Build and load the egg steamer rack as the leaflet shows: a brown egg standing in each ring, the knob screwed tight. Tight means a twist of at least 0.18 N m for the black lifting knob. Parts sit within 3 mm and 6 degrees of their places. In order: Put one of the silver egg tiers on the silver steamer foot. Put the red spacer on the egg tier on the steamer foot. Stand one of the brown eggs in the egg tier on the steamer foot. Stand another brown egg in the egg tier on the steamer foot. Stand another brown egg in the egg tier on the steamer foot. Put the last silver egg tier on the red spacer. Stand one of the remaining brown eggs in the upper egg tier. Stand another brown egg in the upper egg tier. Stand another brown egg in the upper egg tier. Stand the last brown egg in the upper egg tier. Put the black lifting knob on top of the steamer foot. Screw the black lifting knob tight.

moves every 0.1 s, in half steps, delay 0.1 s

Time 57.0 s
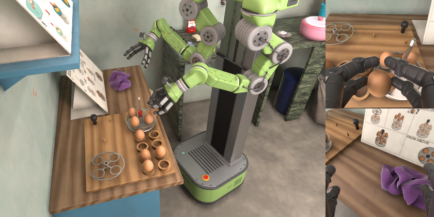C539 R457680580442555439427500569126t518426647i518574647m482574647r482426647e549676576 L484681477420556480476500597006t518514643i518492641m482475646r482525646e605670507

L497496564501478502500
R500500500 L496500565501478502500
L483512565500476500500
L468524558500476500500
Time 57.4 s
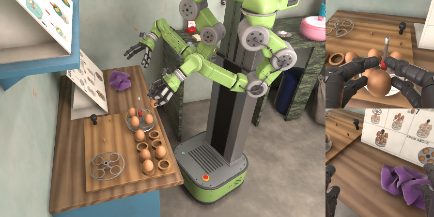C539 R457680580442555439427500569126t518426647i518574647m482574647r482426647e549676576 L484680490424556467460500592006t518514643i518492641m482475646r482525646e603670501

L460536530500482500500
L457542499
L468534486503498500500
L482522486
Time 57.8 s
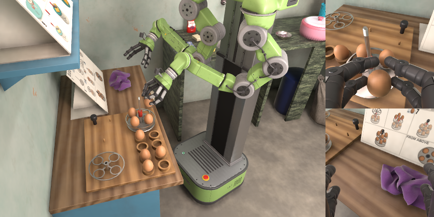C539 R457680580443555439427500569126t518426647i518574647m482574647r482426647e549676576 L475688497429556457448501585006t518514643i518492641m482475646r482525646e590673503

L494510492
hold
hold
hold
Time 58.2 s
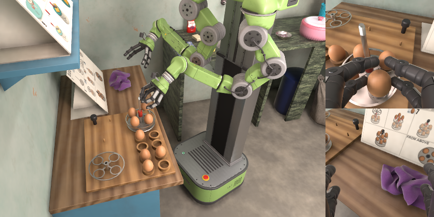C539 R457680580443555439427500569126t518426647i518574647m482574647r482426647e549676576 L473690495429556457448500585006t518514643i518492641m482475646r482525646e589673503

L502502499
L502510499
L503518500
L501524502
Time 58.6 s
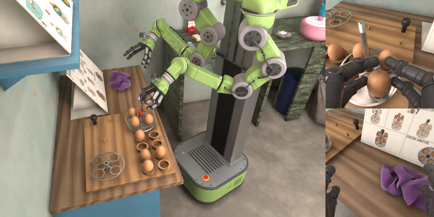C539 R457680580443555439427500569126t518426647i518574647m482574647r482426647e549676576 L473692495429556457448500586006t518514643i518492641m482475646r482525646e590673503

L501528502
L501524502498500501500
L503516500r500481494
L503508500t500504501i500494502m500513496r500487496
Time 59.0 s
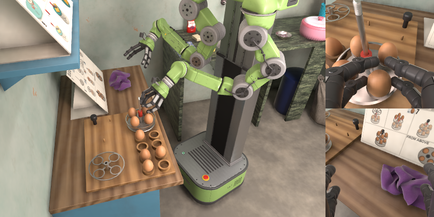C539 R457680580443555439427500569126t518426647i518574647m482574647r482426647e549676576 L473697496429556457448500585006t518514643i518492641m482475646r482525646e591675502

Lt500512503i500485504m500502499r500498499
Lt500516503i500479505m500495500r500506500
Lt500513502i500483503m500494500r500507500
Li500490502m500494501r500506501
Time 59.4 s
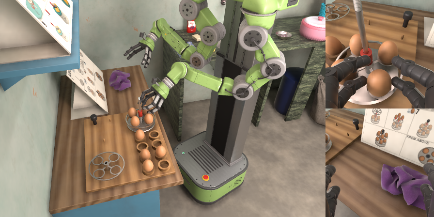C539 R457680580443555439427500569126t518426647i518574647m482574647r482426647e549676576 L473698496429556457448500585036t518527646i518475646m482472646r482528646e591675502

Lt500502501m500497501
Lr500501500
Lm500501500r500499500
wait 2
L500484500
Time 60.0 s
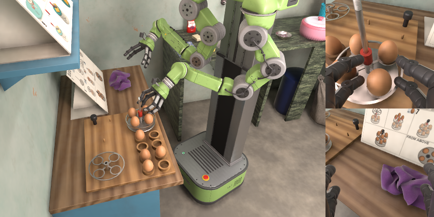C539 R457680580443555439427500569126t518426647i518574647m482574647r482426647e549676576 L473698496429556457448500585046t518531647i518469647m482468647r482532647e591675502

L500464500
L500438497
L500420493
L494412482500502497500
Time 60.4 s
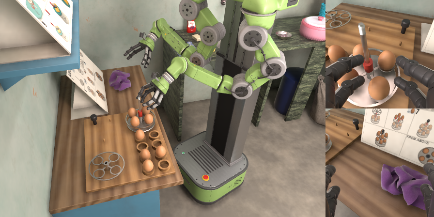C539 R457680580443555439427500569126t518426647i518574647m482574647r482426647e549676576 L473688495429555457448500586046t518531647i518469647m482468647r482531647e590673503

L487412469500504497500t500497500i500503500m500503500r500497500
L478426449500506497500t500497499i500504499m500504499r500496499
L468444429502506496500t500492498i500511497m500511497r500489497
L463470416502508496500t500499500i500501500m500502500r500499500
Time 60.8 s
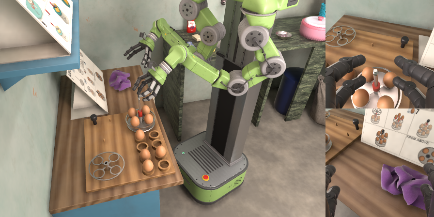C539 R457680580442555439427500569126t518426647i518574647m482574647r482426647e549676576 L469671487429557460451501587040t518528646i518472646m482472646r482528646e584669504

L460492408502510496500t500495499i500507499m500507499r500493499
L459512404502510496500t500502501i500497501m500497501r500503501
L459524404502510496500
L459530404502510496500i500496501r500504501
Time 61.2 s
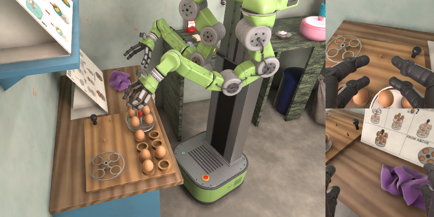C539 R457680580443555439427500569126t518426647i518574647m482574647r482426647e549676576 L459671467428561466458501591034t518525646i518476646m482476646r482524646e574667501

L459532404502508496500
L460534405502508496500
L460534405502510496500
L460532405502510496500
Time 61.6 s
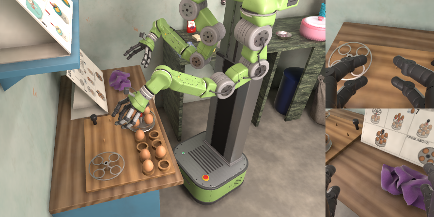C539 R457680580443555439427500569126t518426647i518574647m482574647r482426647e549676576 L448679443429565474466500594038t518527647i518473646m482473646r482527646e559664490

L458532406502510496500
L458532406500510497500
L461534410500508497500
L471542430500506497500
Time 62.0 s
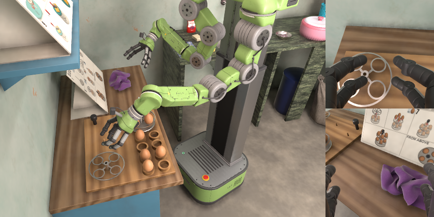C539 R457680580442555439427500569126t518426647i518574647m482574647r482426647e549676576 L440685425429567479472500596038t518527647i518473646m482473646r482527646e550660480

L481550454500504497500
L493544478
L500530497
L501516504
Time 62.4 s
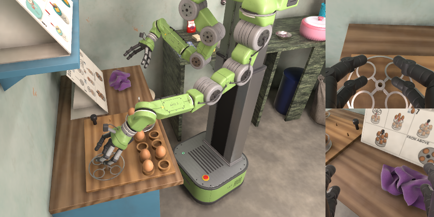C539 R457680580443555439427500569126t518426647i518574647m482574647r482426647e549676576 L436694416429568482475500597038t518527647i518473646m482473646r482527646e544657472

L501506504
hold
hold
hold
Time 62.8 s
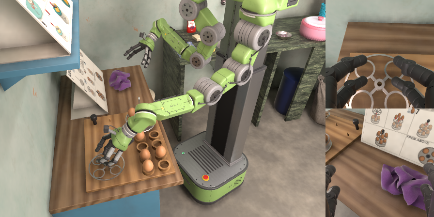C539 R457680580443555439427500569126t518426647i518574647m482574647r482426647e549676576 L436695416429568481475500597038t518527647i518473646m482473646r482527646e544657472

hold
L503508500
L503518500500502500500
L503528500
L501534502
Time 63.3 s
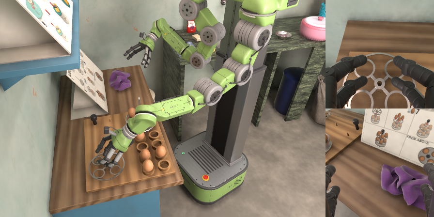C539 R457680580443555439427500569126t518426647i518574647m482574647r482426647e549676576 L436697416429568482475500597038t518527647i518473646m482473646r482527646e544658472

L501528502
L501516502t500497500i500502500m500502500r500498500
L503506500t500492500i500508500m500508500r500492500
L503502500t500488500i500512500m500511500r500488500
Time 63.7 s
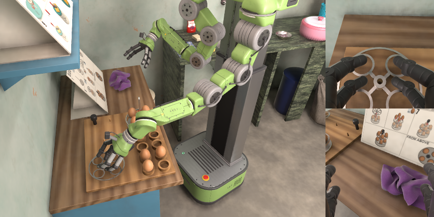C539 R457680580443555439427500569126t518426647i518574647m482574647r482426647e549676576 L436704416429568482475500597037t518526647i518473646m482473646r482527646e544660472

L501500502t500489500i500512500m500511500r500488500
Lt500498499i500503499m500503499r500497499
Lt500496498i500507497m500508497r500492497
Lt500492496i500513494m500514494r500485494
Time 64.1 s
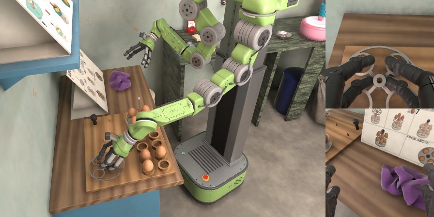C539 R457680580443555439427500569126t518426647i518574647m482574647r482426647e549676576 L436704416429568482475500597014t518515646i518485646m482483646r482517647e544660472

Lt500489495i500516493m500518492r500482492
Lt500492497i500511495m500517493
Lt500496498
Li500505498
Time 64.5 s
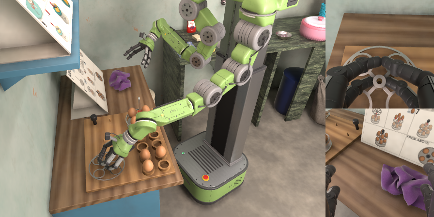C539 R457680580443555439427500569126t518426647i518574647m482574647r482426647e549676576 L436704416429568482475500597000t518508643i518495641m482484645r482515646e544660472

L503496500
hold
hold
L503494500
